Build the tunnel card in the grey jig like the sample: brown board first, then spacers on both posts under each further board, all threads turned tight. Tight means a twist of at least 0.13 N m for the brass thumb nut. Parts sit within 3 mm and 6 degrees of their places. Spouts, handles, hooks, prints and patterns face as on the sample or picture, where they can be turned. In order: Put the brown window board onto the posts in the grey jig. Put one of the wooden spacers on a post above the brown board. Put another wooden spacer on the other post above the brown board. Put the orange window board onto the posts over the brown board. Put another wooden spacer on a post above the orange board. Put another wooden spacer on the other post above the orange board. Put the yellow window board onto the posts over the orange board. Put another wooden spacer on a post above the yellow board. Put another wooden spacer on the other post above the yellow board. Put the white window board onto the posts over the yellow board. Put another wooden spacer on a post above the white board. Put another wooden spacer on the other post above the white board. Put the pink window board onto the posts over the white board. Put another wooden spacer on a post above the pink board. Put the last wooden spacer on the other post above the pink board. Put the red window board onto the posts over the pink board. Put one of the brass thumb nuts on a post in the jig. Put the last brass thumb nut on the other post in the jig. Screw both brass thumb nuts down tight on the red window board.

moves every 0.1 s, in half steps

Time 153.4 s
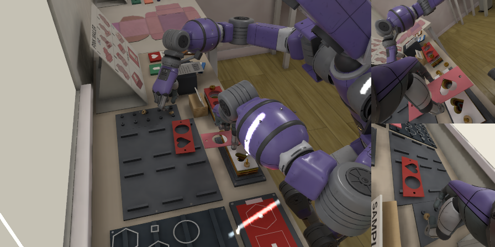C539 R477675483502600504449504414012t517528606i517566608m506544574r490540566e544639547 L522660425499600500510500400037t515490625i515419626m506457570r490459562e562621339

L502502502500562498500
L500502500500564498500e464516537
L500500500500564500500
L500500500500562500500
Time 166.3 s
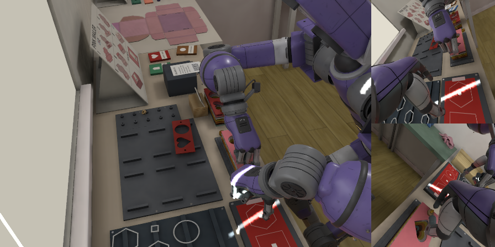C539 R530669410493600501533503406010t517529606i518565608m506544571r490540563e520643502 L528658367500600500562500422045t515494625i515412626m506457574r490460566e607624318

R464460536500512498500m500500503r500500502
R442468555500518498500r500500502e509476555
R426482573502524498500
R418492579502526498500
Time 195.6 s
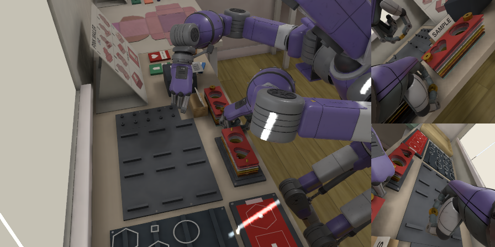C539 R490661462487599501493500400007t518532606i518562608m507544566r490542559e539630543 L530684459500600500599500489006t517468606i518438608m506456566r490459559e540611385

L500470500m500500497r500499498
L500454498
L500440490498506500500
L500436478498512500500t501495498m500498499r500499499
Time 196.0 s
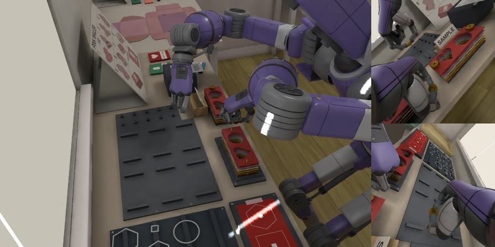C539 R490661462487599501493500400007t518532606i518562608m507544566r490542559e539630543 L530675458500600500599500487006t517468606i518438608m506456563r490458557e542606382

R505500497500498498500 L499442453500524500500e531468417
R514500493500492498500 L499456426500538500500e545486381
R533500478500480500500 L499476406500550498500e563510352
R554500466500468500500t501501500i501496498m500500501 L498492391500558498500e584534340
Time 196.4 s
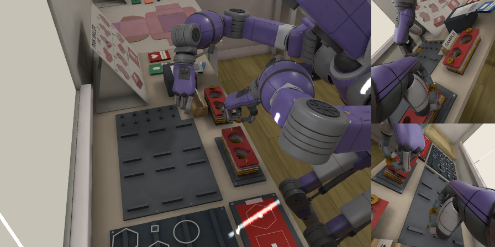C539 R493661460487599500501500400007t518532606i518562608m507544566r490542559e538630542 L530665443500600500592500461007t518468606i518438608m506455563r490458556e552604358

R572500456502456500500 L498498389500560500500e599540357
R586500448500446500500 L498500389500560500500e607542377
R591500445500442500500t500503499 L500502400500560500500e596542409
R589500447500440498500t500503498 L498500410500562500500
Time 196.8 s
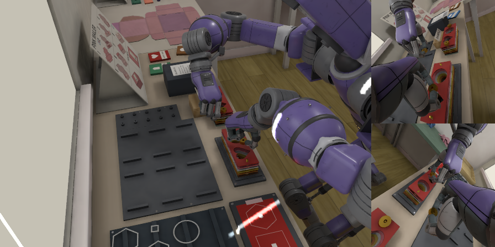C539 R511661449487599495539501408007t519531607i518562608m507544567r490542559e534630537 L530665420500600500565500424007t518468606i518438608m506455563r490458556e574613331

R570506457500450498500t500504498i501495498m500500499r500501499 L498500438498562502500
R551514470500460498500i501496498m500500498r500501498 L499500465498564502500
R528516483500474498500t499502499i500497498 L499500485498564500500
R514516493498486498500t500502499r500499500 L499500496500564500500
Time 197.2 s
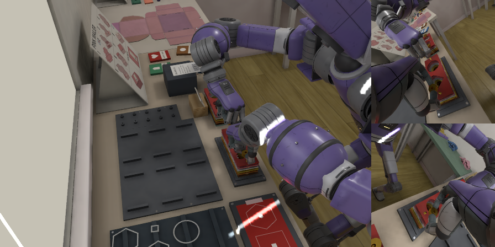C539 R523664442490599492565501424007t518531606i518562608m507544565r490542557e529633530 L530665410500600500523500403007t518468606i518438608m506454563r490458556e578620328

R502510498498496500500m500500501r500499501 L500502502500560500500e463512521
R500502500500498500500r500500502 L502502502500560500500
L502500502500552500500
L500500502498540500500
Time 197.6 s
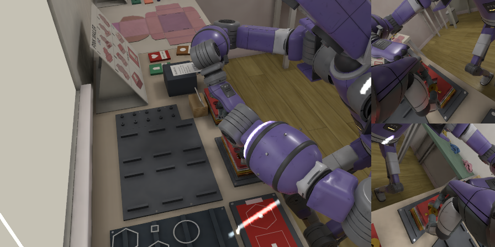C539 R524665441490599491567500426007t519531606i518562608m507544566r490542559e529634529 L530665411500600501480501402007t518468606i518438608m506454563r490458556e570623332

L500500500498526502500
L500500500500514500500e493492507
L500500500
hold
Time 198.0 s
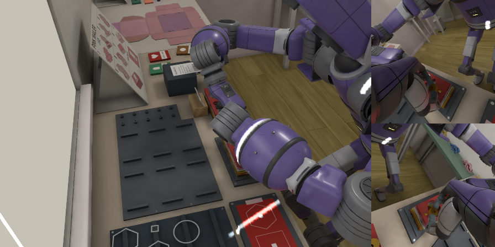C539 R524665441490599491567500426007t519531606i518562608m507544566r490542559e529634529 L530665411500600500467500405007t518468606i518438608m506454563r490458556e567622334

hold
R502502502 L502502500496500497500
R503506505 L502504498495500495500
R503510505 L502508498494500491500
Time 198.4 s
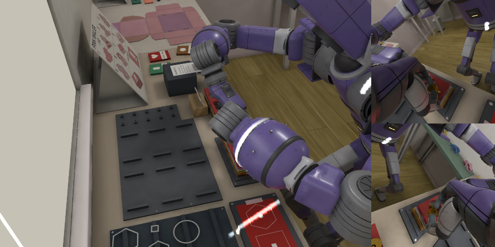C539 R524666442490599491567500426007t519531606i518562608m507544566r490542559e529634530 L530665410503600498467499405007t518468606i518438608m506454563r490458556e566622335

R504512503 L505512497494500491500
R502514502 L504514499495500493500
R500514500 L502514500
R500510500 L500512500
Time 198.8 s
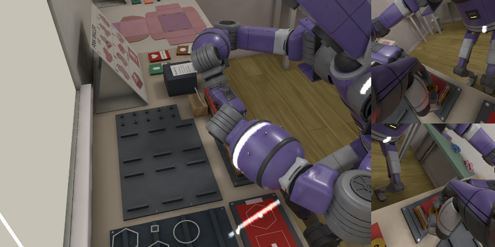C539 R524668442490599491567500426007t519531606i518562608m507544566r490542559e530635531 L531668410507600495467498406007t518468606i518438608m506454563r490458556e565623336

R500506500500502500500 L500508500500502500500
R500502500500514500500 L500504500500514500500
R500500500500530500500e512490521 L500502500500532500500
R500500502500548500500 L502502500500554500500
